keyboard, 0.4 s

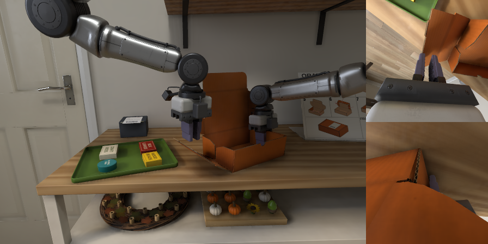R 292 264 709, 5 99 -9, 87 0 48, 15. L 17 169 523, -4 100 4, 85 1 53, 13. Base. Camera 288, -1 25 97, 100 3 0

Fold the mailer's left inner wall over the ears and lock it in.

L> a54 f22 s31 k2 e2 l2 z48
